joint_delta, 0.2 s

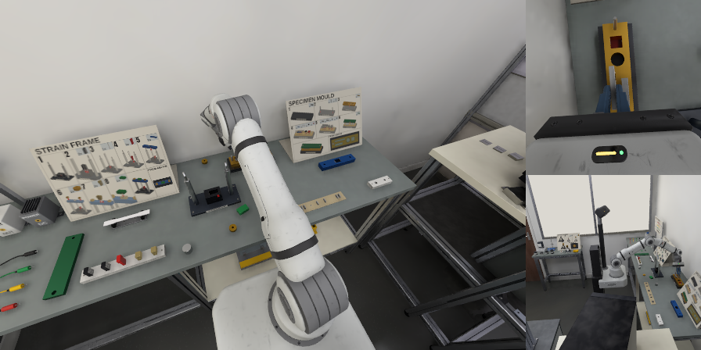R joints -7 57 67 -29 63 -68, 735 -21 86, -2 -44 -90, -100 2 1, 10. Torso joints 554. Base. Camera -1 124 734, 63 -22 -75, -33 -94 0

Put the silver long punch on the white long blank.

R500504501498495503490 B500500500
